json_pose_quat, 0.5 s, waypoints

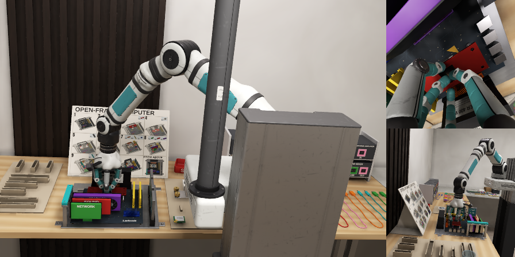R 463 458 55, 0 0 -100, 100 1 0, 52, tips 0 -29 148, 8 -3 147, 21 30 148, -21 30 148, -8 -2 147. Base. Camera -950 377 805, 93 -15 -33, -12 -99 9
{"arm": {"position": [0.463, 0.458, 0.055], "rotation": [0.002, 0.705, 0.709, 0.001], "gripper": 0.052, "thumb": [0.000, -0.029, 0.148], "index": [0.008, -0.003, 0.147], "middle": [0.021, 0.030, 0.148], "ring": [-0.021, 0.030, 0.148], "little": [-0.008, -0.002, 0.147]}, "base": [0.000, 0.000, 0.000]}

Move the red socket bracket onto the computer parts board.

{"arm": {"position": [0.461, 0.449, 0.119], "gripper": 0.038, "thumb": [0.000, -0.015, 0.141], "middle": [0.017, 0.018, 0.145], "ring": [-0.018, 0.017, 0.144]}}
